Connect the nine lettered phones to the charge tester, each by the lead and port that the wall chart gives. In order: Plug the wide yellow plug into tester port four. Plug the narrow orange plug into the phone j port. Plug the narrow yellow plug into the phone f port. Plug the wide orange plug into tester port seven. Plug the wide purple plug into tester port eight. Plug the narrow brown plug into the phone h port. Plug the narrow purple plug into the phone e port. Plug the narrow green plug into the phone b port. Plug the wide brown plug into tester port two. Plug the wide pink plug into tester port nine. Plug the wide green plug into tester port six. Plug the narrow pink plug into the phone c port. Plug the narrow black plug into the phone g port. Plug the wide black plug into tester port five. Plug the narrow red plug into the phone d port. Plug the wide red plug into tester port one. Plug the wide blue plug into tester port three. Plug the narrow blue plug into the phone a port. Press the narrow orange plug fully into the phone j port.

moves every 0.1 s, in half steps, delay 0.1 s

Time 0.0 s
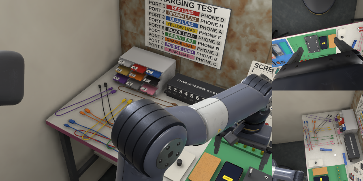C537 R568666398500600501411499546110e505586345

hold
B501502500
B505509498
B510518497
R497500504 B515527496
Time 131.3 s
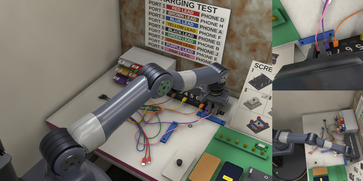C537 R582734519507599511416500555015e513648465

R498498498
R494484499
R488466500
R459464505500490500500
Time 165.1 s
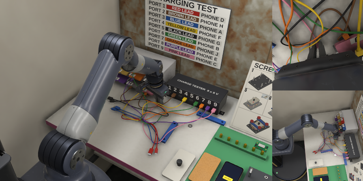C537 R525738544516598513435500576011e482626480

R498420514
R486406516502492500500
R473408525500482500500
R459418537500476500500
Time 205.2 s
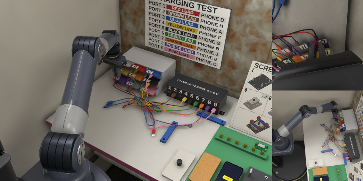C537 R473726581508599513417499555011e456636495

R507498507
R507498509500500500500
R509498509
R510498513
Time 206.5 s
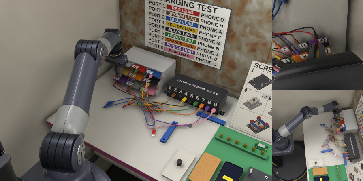C537 R474726582506599509417500555011e457640497

R497498492
R495498491
hold
R501498496
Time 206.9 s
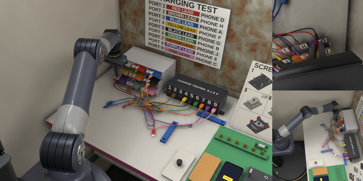C537 R473726581506599510417500555011e456638496

hold
hold
hold
R500498498502500498500
R498498500504500497500
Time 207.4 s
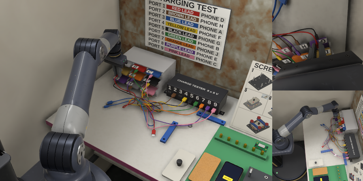C537 R473726581507599510417500555011e456638496

R500498502506500499500
R503498504
R507498507
R507498507
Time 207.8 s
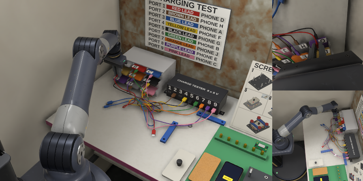C537 R473726582507599512417499555011e456638496

R509500509
R511500509
R511500511
hold
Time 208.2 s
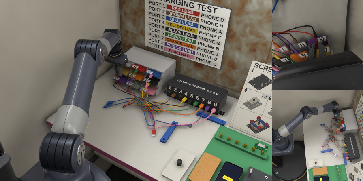C537 R474726584507599512417499555011e457641497

R505500505502500498500
R504500503
R502500498
R500500498
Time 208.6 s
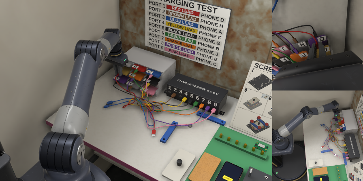C537 R474726584507599512417500555011e457640497

hold
hold
R502500498
R502500498500500500510
R502500498500500500505
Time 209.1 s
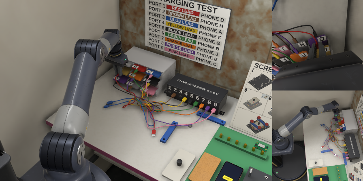C537 R474726584508599512417500555012e457640497

hold
hold
R501494496
R501476494
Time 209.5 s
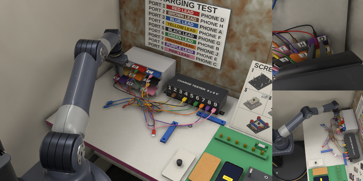C537 R474726584508599512417500555016e457640497

R504456488500504500500
R514436470502522498500
R525430451502544498507
R533442432502558498500
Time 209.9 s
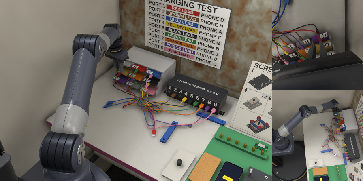C537 R477714578510599512427500569019e457629491

R538468422502562498500
R540488423503562496500
R538500424501564496500
R536508426501564496500
